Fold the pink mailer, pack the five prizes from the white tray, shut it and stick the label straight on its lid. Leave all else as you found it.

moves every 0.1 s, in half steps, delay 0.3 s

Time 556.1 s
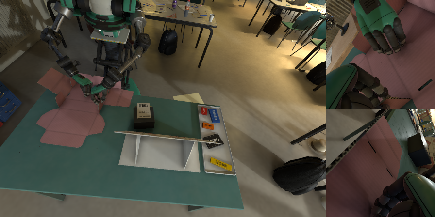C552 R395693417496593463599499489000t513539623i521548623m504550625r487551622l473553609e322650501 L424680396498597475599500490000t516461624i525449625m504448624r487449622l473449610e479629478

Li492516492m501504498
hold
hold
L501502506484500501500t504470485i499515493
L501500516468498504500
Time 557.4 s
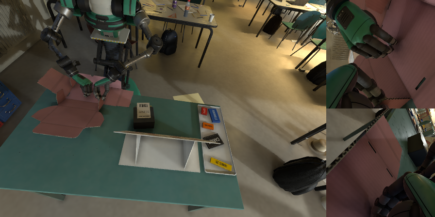C552 R395693417497593463599499489000t513539623i521548623m504550625r487551622l473553609e322650501 L425680402494579440600500490000t514460624i518448625m505448624r487449622l473450610e501636492

L498524533516500499500
L498530533518500499500
L496536532518500499500t508470485r502505498l500501499
L496538526520500500500
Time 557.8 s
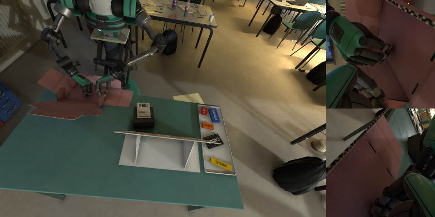C552 R395694417496593463599499489000t512539623i521547623m504550625r487551622l473553609e322650501 L425680408493571430600500490000t513461624i518449625m504448624r487449621l473450610e507637498

Rt501503499 L499532514516500499500
hold
Lt510470485m500503499r500505498
L501516498
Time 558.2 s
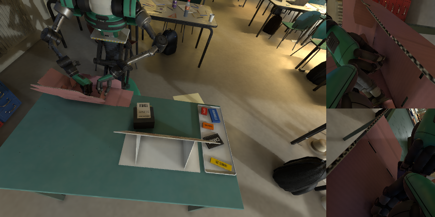C552 R395693417496593463599499489000t512540623i521548623m504550625r487551622l473553609e322650501 L424684414493577437599500490000t512461624i518449625m504448624r488449621l472449609e508637499

R491520496
R489502502502502501500
R487480508502504501500i501505502 Lt511470486l499502500
R488464513502506497500t501500500i501504502m500501500r500501500l500502500e472488507 L504514498506498499500
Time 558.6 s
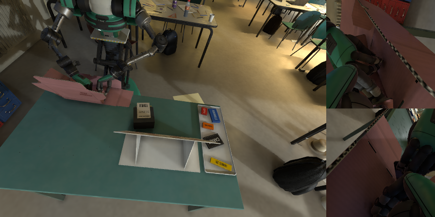C552 R395693417496593463599499489000t512540623i521548623m504550625r487551622l473553609e322650501 L424685415493578438599500489000t512460624i518448625m504448624r487449621l472449609e508637499

R490452517501510491500t500495501i500505501m500505500r500504500l499505500 L504514498
R486456522505514486500t499491501i500507501m500506500r500507499l499507500
R484460523507516483500t500494501i499504500m500506500r500505500l500505500
R482462524509516481500t500494500i499506499m500508500r500507500l500507500
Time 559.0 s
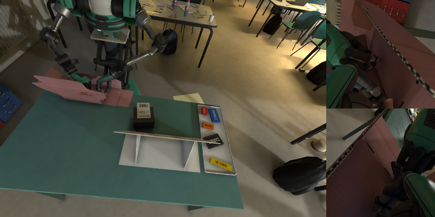C552 R393690419496593464599499486000t513541623i522553625m504550625r487552622l473553609e319649502 L424685415493579439599500489000t513460624i518448625m504448624r487449621l472449610e508637499

R482462524509516481500t501498500i499503499m500505500r500504500l500504500
R484462525509516481500t501495500i500506500m500506500r500506500l500506500
R482462524509516481500t501497500i500503500
R482466524507516483500t501495500i500505500m500506500r500506500l500506500
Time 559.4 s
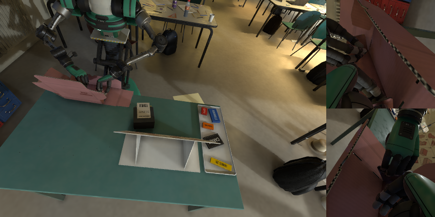C552 R390681424503594467596489475011t513533624i522560626m504558625r487559622l472561609e312648506 L424685415493579439599500489000t513460624i518448625m504448624r487449621l472449610e508637499

R482468524507516483500t501497500i500502500m500503500r500503500l500503500
R478476526504518481500t501495500i500505500m500505500r500505500l500505500 Lt511471485i501517492m500503499l499501499
R473484527502522477500t501497500i500503500
R472492529499524477500t500495500i500505500m500506500r500506500l500506500
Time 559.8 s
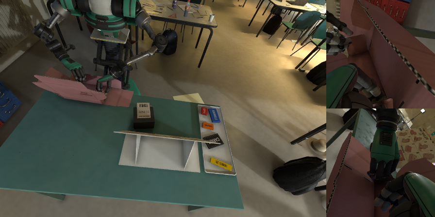C552 R387672430512595471590478463021t514528624i521565625m504564625r487565622l472567609e306648512 L424685415493579439599500489000t513460624i518448625m504448624r487449621l472449610e508637499

R470494530499524477500t500497500i500503500m500503500r500503500l500503500
R470496530499524477500t500495500i500505500m500505500r500505500l500505500
R470496530499524477500t500497501i500503500m500503500r500502500l500502500
R470496530498524476500t500494501i500505500m500506500r500506500l500506500 Lt507471486i495516492l500502500
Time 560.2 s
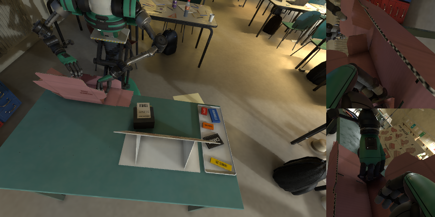C552 R382668435522593470579465450031t515524624i521570625m504570625r487571622l472573609e299649523 L424686415494579439599500489000t516460624i524448625m504447625r487449621l472449609e508637499

R470496530498524476500t500497500i500502500m500502500r500503500l500503500
R472496532498524479500t500494500i500506500m500506500r500506500l500506500
R472496532498524479500t500499500i500502500m500501500r500501500l500501500
R472496532498524476500t500494500i500506500m500506500r500506500l501505500 Li491517492m500502499l501502499
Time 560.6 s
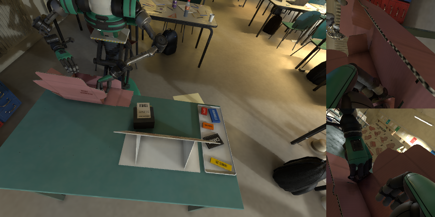C552 R376667442532588464562452438042t515518625i521575625m504575625r487575622l472577609e292648537 L424686415493579439599500490000t517460624i526448625m504447625r487449621l472449609e508637499

R472496532498524476500t500498500i500502500m500502500r500502500l501502500
R470496530498524479500t500493500i500506500m500507500r500507500l501504500
R470498530498524479500t500498500i500502500m500502500r500502500l500502500 Li495519491l503502499
R470498530498524476500t500493500i500507500m500506500r500506500l500504500
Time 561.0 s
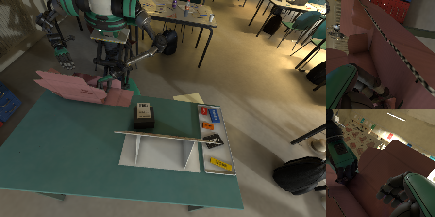C552 R370665449539581456541442430051t515514625i521580625m504580625r487580622l472582610e291649553 L424686415493579439599500490000t518460624i527448625m504448625r487449621l472450609e508637499

R470500530498526476500t501498500i500502500m500502500r500502500
R466510527498526479500t501493500i499507500m500507500r500507500l500505499
R461524523498526479500t500497500i499502500m500503500r500503500 Lt506473486i500519491m500504499r501506497
R454544519499524477500t500493500i500506500m500507500r500506500l500506498
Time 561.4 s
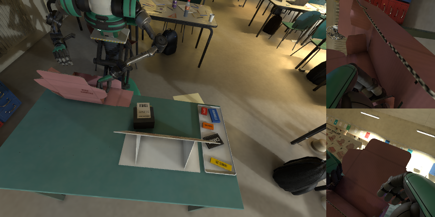C552 R365664454543574449522436426060t514509625i521584626m504585625r487585622l473586610e298654571 L424686415493579439599500489000t517459624i521447626m504447625r487449621l473449609e508637499

R448562514499526477500t500497500i500503500m500503500r500503500l500504498
R443572513498526476500t500494500i500506500m500506500r500506500l499506497
R442574512498524476500t500497500m500503500r500503500l500503499
R443574510498524479500t500494500i500506500m500506500r500506500l500503499 Lt506474487l500501499
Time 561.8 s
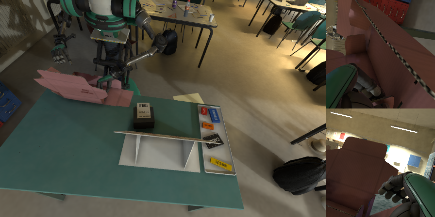C552 R357668460545565438494433426073t515503625i521591626m504591625r487592622l473592608e310656588 L424686415494579439599500489000t516459623i519447626m503447625r487449621l473450609e508637499

R449570505498524479500t500497500i500503500m500503500r500503500l500502499
R463554486499518484500t500497500i500503500m500504500r500504500l500503499
R479538465500510490500m500502500
R489526447501506496500t500499500 Lt505475488i501521490m501504498r501504498
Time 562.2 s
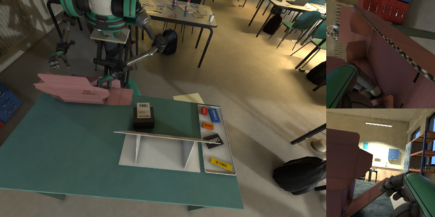C552 R345682463544556429470435430086t515496625i521598626m504597625r487597622l472598606e317656594 L424686415494579439599500490000t516458623i518446626m503447625r487450621l473450609e508637499

R496518440
R499508460 Ll499500500
R501502486
R500498500500500500500
